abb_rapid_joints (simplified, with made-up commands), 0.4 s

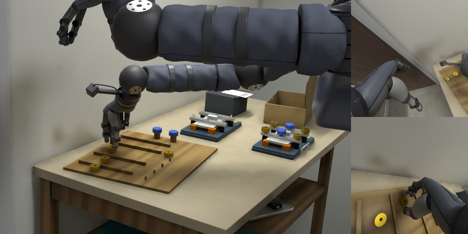R joints 50 23 -56 65 14 -82 83, 668 -258 43, 0 0 -100, 67 -74 0, 33, tips 15 23 124, 23 71 125, 6 71 126, -9 40 66, -22 39 59. L joints 86 13 -67 86 49 -97 62, 611 -3 357, 0 0 -100, -100 0 0, 96, tips 15 12 123, 21 -106 124, 4 -106 125, -13 -107 122, -28 -104 102. Torso joints 751. Base. Camera 72 1142 578, 28 -92 -29, -95 -30 6
T_ROB_R: MoveAbsJ [50.4,23.2,-55.6,65.2,14.4,-82.0,82.7], v10, fine, tool0;
T_ROB_R: g_MoveTo 33.3;
T_ROB_R: Set_thumb [15.1,22.7,124.3];
T_ROB_R: Set_index [23.2,70.6,125.5];
T_ROB_R: Set_middle [6.1,71.3,125.6];
T_ROB_R: Set_ring [-9.5,40.0,65.6];
T_ROB_R: Set_little [-21.6,38.6,59.2];
T_ROB_L: MoveAbsJ [86.3,12.5,-66.8,85.8,49.3,-97.0,62.4], v10, fine, tool0;
T_ROB_L: g_MoveTo 96.0;
T_ROB_L: Set_thumb [15.1,12.0,123.1];
T_ROB_L: Set_index [21.1,-105.7,124.2];
T_ROB_L: Set_middle [4.0,-106.2,125.3];
T_ROB_L: Set_ring [-12.5,-106.9,121.6];
T_ROB_L: Set_little [-28.1,-104.4,102.2];
Set_torso [751.2];
Set_base [0.0,0.0,0.0];

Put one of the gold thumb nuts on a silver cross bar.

T_ROB_R: MoveAbsJ [50.2,22.6,-57.4,62.7,14.6,-79.5,84.0], v50, fine, tool0;
T_ROB_R: g_MoveTo 34.0;
T_ROB_R: Set_thumb [14.9,22.2,124.4];
T_ROB_R: Set_index [23.1,70.9,125.5];
T_ROB_R: Set_middle [6.1,70.6,125.2];
T_ROB_R: Set_ring [-9.5,40.0,65.7];
T_ROB_R: Set_little [-21.5,38.6,59.2];
